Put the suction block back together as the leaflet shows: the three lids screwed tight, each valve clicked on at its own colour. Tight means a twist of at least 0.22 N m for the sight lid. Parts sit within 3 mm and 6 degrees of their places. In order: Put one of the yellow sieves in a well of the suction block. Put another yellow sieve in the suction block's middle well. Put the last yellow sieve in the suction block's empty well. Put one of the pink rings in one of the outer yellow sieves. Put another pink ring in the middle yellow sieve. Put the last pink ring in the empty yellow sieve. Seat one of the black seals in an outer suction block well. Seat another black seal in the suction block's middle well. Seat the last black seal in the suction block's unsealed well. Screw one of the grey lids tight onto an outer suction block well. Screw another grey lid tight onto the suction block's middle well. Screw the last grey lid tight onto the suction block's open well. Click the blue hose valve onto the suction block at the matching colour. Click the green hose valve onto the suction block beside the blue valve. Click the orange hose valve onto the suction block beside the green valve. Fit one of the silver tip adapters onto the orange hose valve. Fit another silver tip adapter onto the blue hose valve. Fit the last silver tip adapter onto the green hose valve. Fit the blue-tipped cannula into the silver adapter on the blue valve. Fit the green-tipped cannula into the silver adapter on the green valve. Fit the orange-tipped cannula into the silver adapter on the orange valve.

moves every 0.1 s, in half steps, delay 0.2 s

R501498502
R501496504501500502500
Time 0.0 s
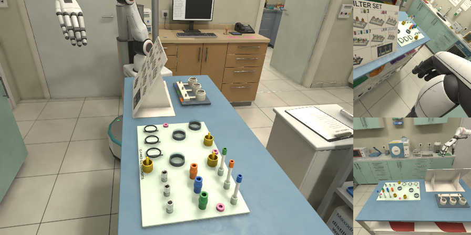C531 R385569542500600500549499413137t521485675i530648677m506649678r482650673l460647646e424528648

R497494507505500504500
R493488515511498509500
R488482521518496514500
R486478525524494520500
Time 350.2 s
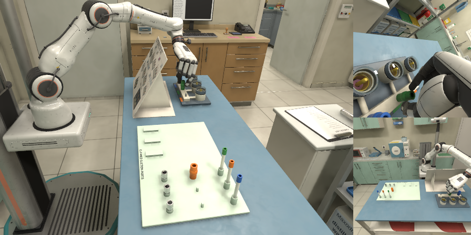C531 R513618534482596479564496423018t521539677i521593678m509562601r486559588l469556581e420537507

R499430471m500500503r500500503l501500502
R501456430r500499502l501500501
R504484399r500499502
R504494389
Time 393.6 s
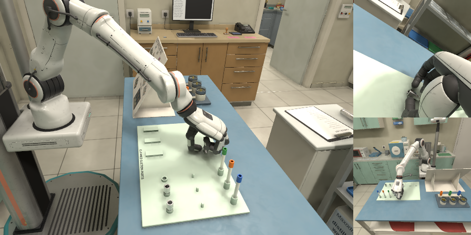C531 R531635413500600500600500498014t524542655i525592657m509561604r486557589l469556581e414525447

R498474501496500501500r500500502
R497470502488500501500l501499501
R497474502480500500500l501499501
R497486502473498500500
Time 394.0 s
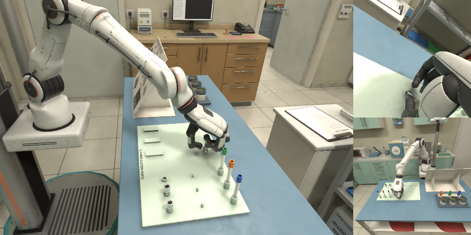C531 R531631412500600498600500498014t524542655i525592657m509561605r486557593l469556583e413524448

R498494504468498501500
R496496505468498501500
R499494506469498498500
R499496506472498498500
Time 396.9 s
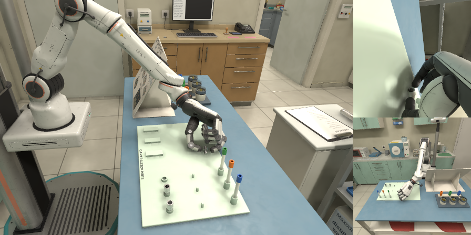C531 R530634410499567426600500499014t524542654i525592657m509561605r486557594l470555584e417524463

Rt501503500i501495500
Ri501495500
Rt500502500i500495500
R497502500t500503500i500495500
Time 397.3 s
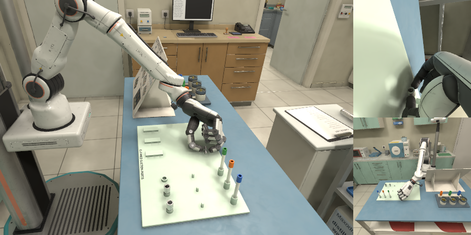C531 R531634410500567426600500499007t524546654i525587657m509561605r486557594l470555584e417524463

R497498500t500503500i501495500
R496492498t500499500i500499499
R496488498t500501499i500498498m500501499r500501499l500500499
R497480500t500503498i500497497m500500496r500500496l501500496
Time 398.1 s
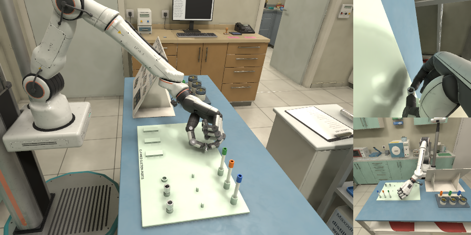C531 R530629410499567426600500499003t524548654i526583656m509562600r486557590l470555581e415523463

R500464500r499501497
R500480500
R497490500
R497494500
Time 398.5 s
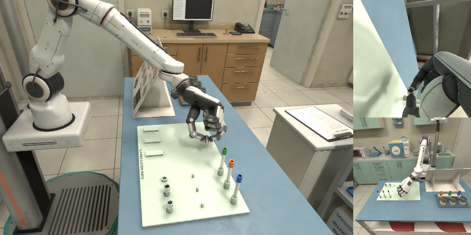C531 R531621410499567426600500499003t524548654i525583657m509562597r486558586l470557578e411520464

hold
hold
R501498509503498500500
R505496521508496501500
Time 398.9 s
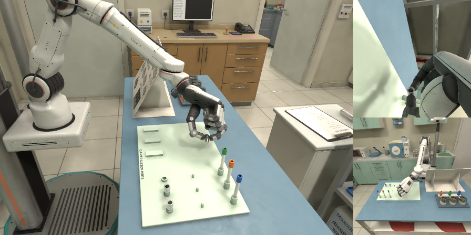C531 R530621410499567426600500499003t524548654i525583657m509563597r486558586l470557578e410520464

R511490539518492502500
R516488553526490501500t501503499i501497499m500500499r500501499l500501499
R519488560528488502500
R520490559530488503500t501504499i501496499m500500497r500501498l500501498
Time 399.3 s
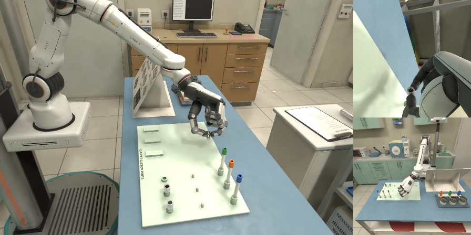C531 R533620416502573432600501504003t524548654i525583657m509563597r486558586l470557578e409520464

R520488559530488503500i500496498m500500496r500501497l501501498
R519488558530488503500t500505499m500500496r500501496l501501497
R518490556528488502500t501505498i501495497m500501496l500501497
R518490556528488502500r500501497
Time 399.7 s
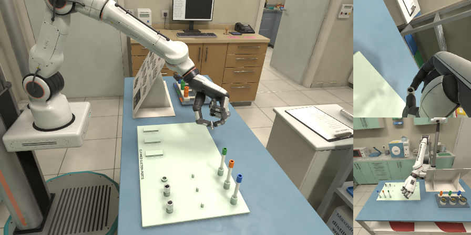C531 R538619430505586448599502513003t525548654i526582657m509563593r486559583l469558576e408519464

R519490560531486502500t501506498i501495498m500501498r499502498
R517490564532486504500l500500499
R513490569536486506500
R508488573537486508500
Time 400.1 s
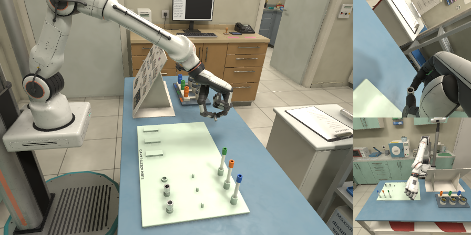C531 R543617444507594467597500522003t525549654i526582657m509564590r486560580l469559573e410520464

R501490573537484508500
R493490576537484510500
R488490575537484510500
R482492574535484511500
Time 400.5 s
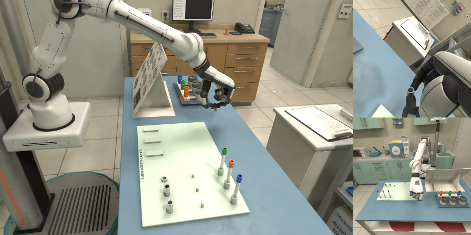C531 R544615461504600492594499533003t525549654i526582657m509564590r485561580l468559573e413522463

R474492570535486514500
R468492568534486517500
R460494568534484517500
R456494566534484517500
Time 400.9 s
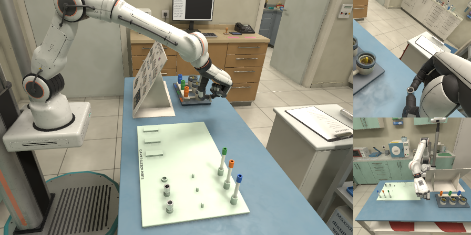C531 R540613478495599516590498543003t525549654i526582657m509564590r485561580l468559573e417524462

R454494566534484520500
R454496566532486521500
R454496566531486519500
R454496563531484519500
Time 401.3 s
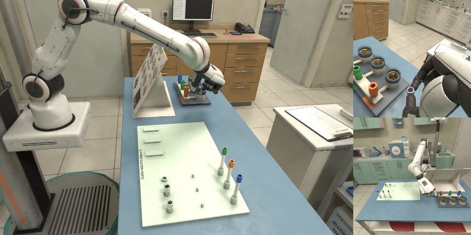C531 R530612494480591536585497553003t525549654i526582657m509564590r485561580l468559573e419526461

R456498559530486518500
R465498547523488515500
R476496532518492512500
R486500518510496507500
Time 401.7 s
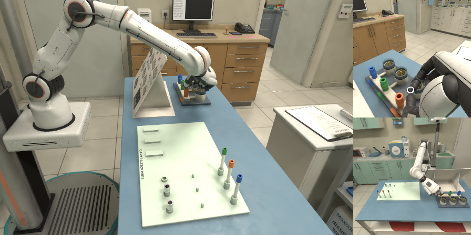C531 R521611508466579551579495561003t525549654i526582657m509564590r485561580l468559573e423528462

R492500506505498504500
Rt501504498m500500499r500500499
Rt500503499i500497499m500500501r500500501l501500501
Rt500502499m500499503r500499502l502499502
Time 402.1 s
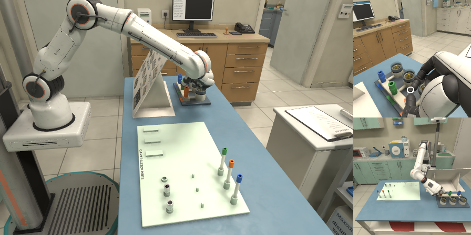C531 R519610511461574555577494563003t525549654i526582657m509564590r485561580l468559573e425530462

R495500504497500500500m500499505r500499504l502499503
R493504510489500495500m500499504l501499503
R491506514485500493500m500500503r500499503
R489506513483500493500
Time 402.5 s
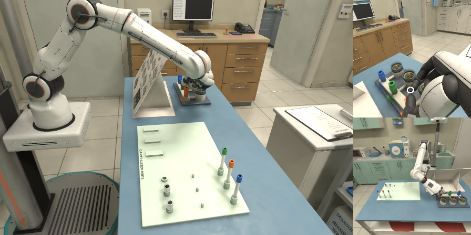C531 R518611512461575553578495563003t525549655i525582657m510563593r486560583l470558575e425530462

R490504507485500493500l501500501
R494500505
hold
hold
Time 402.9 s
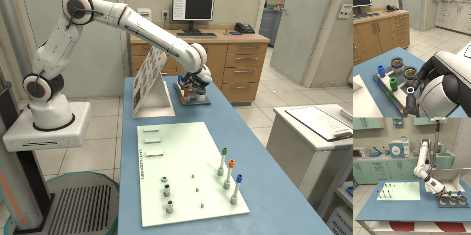C531 R517613514465582545577498563003t525549654i525582657m510563595r486559585l469558577e421526465

Rm500500501
hold
R499498498
R499500498
R499502498
R499504498
R499506498
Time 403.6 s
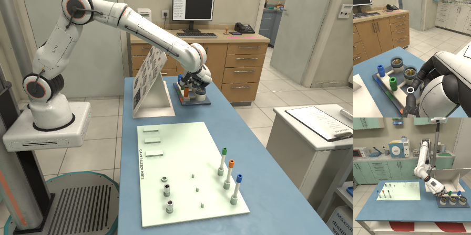C531 R517613514465582545577498563003t525549654i525582657m510563596r486559585l470558577e421526465

R499506498
hold
hold
R497498500
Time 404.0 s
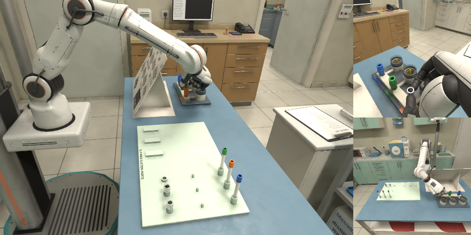C531 R517614514465582545577498563003t525549654i525582657m510563596r486559585l470558577e421527465

hold
R497500500
R497506500
R497510500
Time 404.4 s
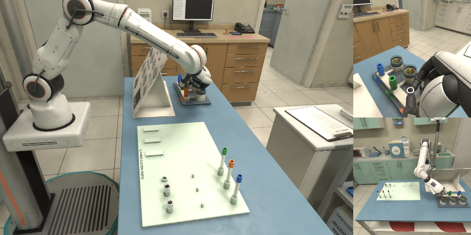C531 R517614514465582545577498563003t525549654i525582657m510563596r486559585l470558577e421527465

R499510498
R499506498
hold
R497500500
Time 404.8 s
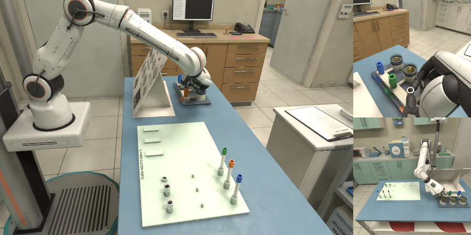C531 R517617514465582545577498563003t525549654i525582657m510563596r486559585l470558577e422527465

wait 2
Rt500501499i500498499
Rt500500501i500499500
Rt500499500i500501500
Rt500498500i500502500
Rt500497500i500503500
Rt500496500i500503500
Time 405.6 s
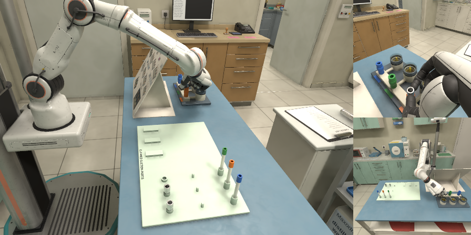C531 R517617514465582545577498563003t525548654i525582657m510563596r486559585l470558577e422527465

Rt500491502i499508500m500500503r500500503l500499502
Rt499491502m499499506r500498504l501498504
Rt499497500i499504499m499499507r500497505l501498504
Rt500501499m499499506r500498505l501499504
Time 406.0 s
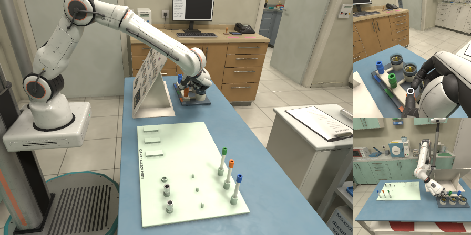C531 R517617514465582545577498563010t525544654i525587657m510563596r486559586l469557577e422527465

Rt500503499m500500503r500500503
Rm500500502r500500503l500500502
R498492501r500501502l500500502
R500480500
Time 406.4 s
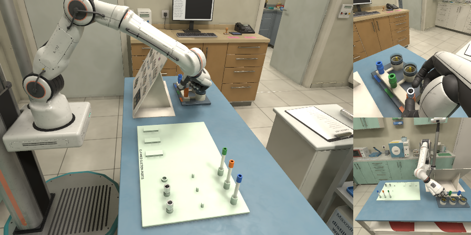C531 R517617514465582545577498563015t524541655i524592657m509561604r486557592l470555583e422527465

R499470498m500501501
R499466498
R497474500
hold
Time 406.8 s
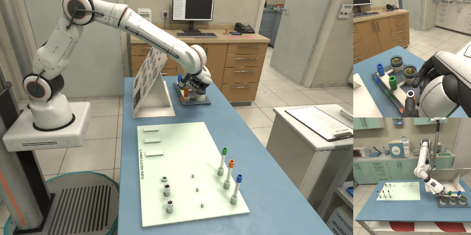C531 R517614514465582545577498563014t524542655i524592657m509561605r486557594l470555584e421526465

hold
hold
Rt500499502i500502503
Rt500490512i497513514
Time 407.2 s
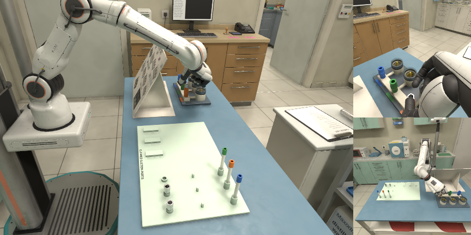C531 R517610514465582545577498563014t524542655i524592656m509562605r486557594l470555585e420526465

Rt500474521i496534521
Rt500456519i496547515
Rt498457510i500539505
Rt497469500
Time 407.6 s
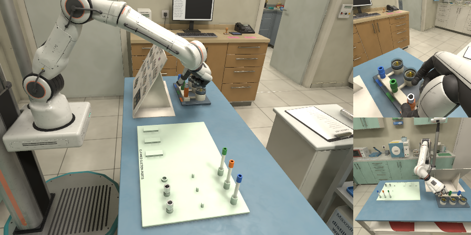C531 R517611514465582545577498563044t525524672i520617676m509562605r486557594l470555585e420526465

Ri502507499
Rt499494498
hold
Rt500499500
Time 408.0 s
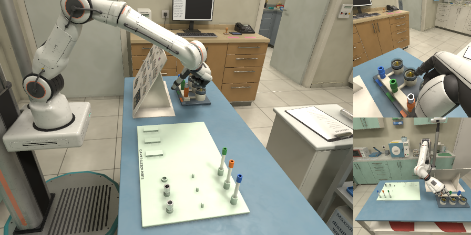C531 R517611514465582545577498563098t522486676i521647677m509562605r486557594l470555585e420526465

hold
hold
hold
R503498488499504498500t500502501i500498501
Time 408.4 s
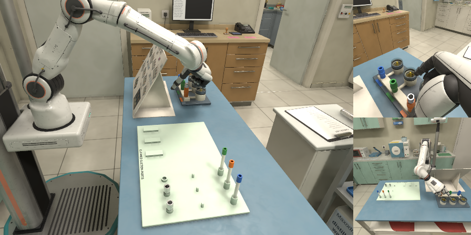C531 R517611514465582545577498563099t521484675i522647677m509562605r486557594l470555585e420526465

R512498472496508498500t500507501i500492501
R521498448492514496500t500511501i500489501
R530502429490520493500t500514501i500489500
R533502409486526491500i500488500
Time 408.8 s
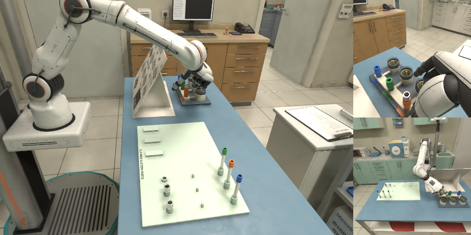C531 R519611510468583545580499560093t522488676i522641678m509562605r486557594l470555585e419525465

R532502401484528492500i500487500
R525502398484528492500i500487500
R522506393481530491500t499501498i499487500
R513504392480530492500t499507499i499487500
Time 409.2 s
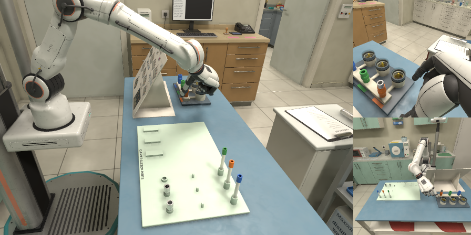C531 R527612490480589541590500544071t522502678i522625678m509562605r486557594l470555585e416524461

R506502395481528494500t500510500i500488500
R499504390481528494500t500511500i500488500
R492506390479528495500t500511500i500488500
R487504396480528497500t500511500i500488500
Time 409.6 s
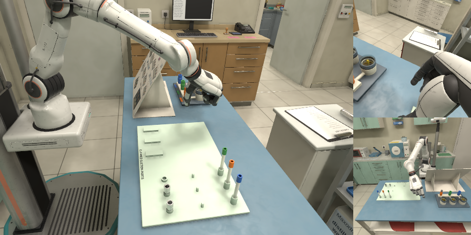C531 R530613466493594532597500523056t521509677i521609678m509562605r486557594l470555585e411521458

R484504396479528498500t500511500i500488500
R483504394479528498500t500511500i500495500
R483504394479528498500t500511500i500495500
R482504397480526500500t500512500i500497500
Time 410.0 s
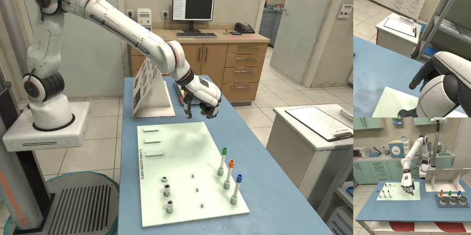C531 R528615442500598521600500502035t521522677i522595678m509562605r486557594l470555585e404518456

R478506395480528500500t500512500
R472506397478528501500t500503500
R469506399480528502500t500503499i500495499m500500499r500500499l501500499
R465504400480528502500t500502500i499499500m500500501r500499500l501500500
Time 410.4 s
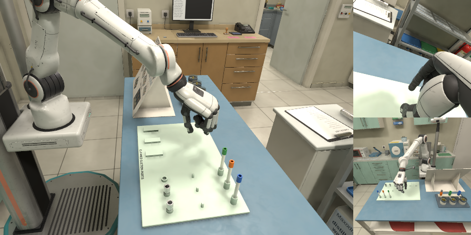C531 R524617418503600508598498481019t521536677i522592678m509562605r486557594l470555585e401517454

R460506400479528505500t500505500m500500501
R455504404479528505500t500504500m500500501r500500501
R452506406480528507500i500498499m500500499r500501500
R448506407481528508500t500502500i500501500m500500499
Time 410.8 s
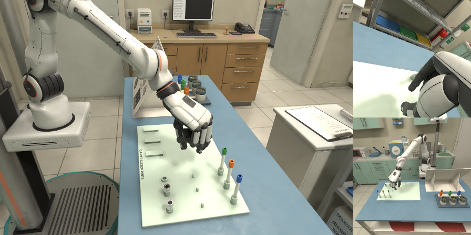C531 R516618396501600494592497461016t521539677i521591678m509562606r486557594l470555584e398516453

R446506408480528510500i500501500
R448506411481526508500
R456504426483524507500m500500501
R466502446487518507500
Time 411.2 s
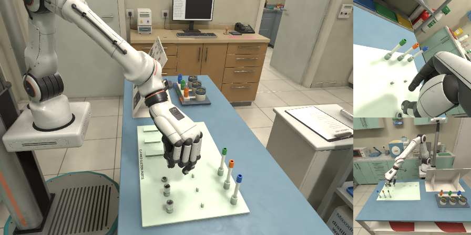C531 R504619375494598483582496443013t521542677i522591678m509562605r486557594l470555585e398516451

R479500468491510504500
R488500484
R495500496497502502500
hold
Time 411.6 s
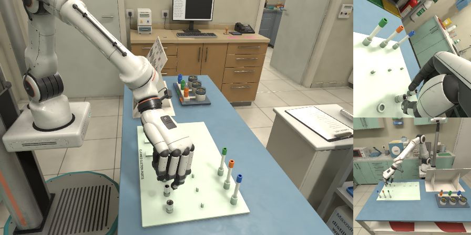C531 R498620364488597478575494435013t521542677i522591678m509562606r486557594l470555585e398517449

hold
R498506501
R500514503
R498520504
